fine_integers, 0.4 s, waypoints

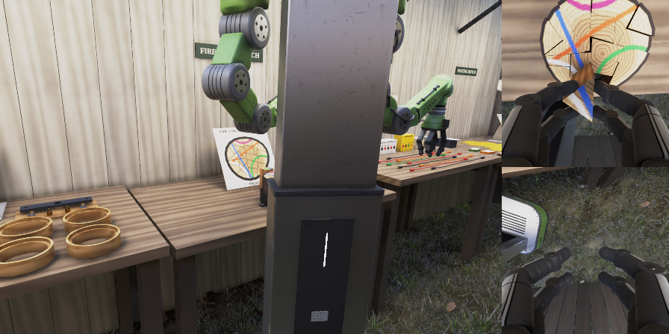R 275 -567 249, 0 0 -100, 36 -93 0, 33, tips 19 -25 147, 18 25 146, -18 25 147, -18 -25 146. L 348 -28 217, 0 1 -100, 37 -93 -1, 15, tips 19 15 146, 18 -16 146, -18 -14 146, -18 15 146. Base. Camera -880 268 484, 96 -10 -25, -10 -100 2
27508,-56697,24940,-30864,-5806,19,3347,1876,-2463,14652,1842,2484,14645,-1842,2472,14668,-1842,-2451,14647,34840,-2799,21650,-30756,-5953,-102,1501,1864,1500,14595,1842,-1601,14574,-1842,-1380,14608,-1842,1520,14606,0,0,0

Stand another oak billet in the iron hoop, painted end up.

27492,-56695,24943,-30867,-5806,20,3361,1876,-2388,14641,1842,2494,14641,-1842,2481,14663,-1842,-2457,14641,34762,-2843,18490,-30850,-5840,-26,27,1863,130,14008,1842,391,13680,-1842,610,13717,-1842,-548,13715,10,-9,-1
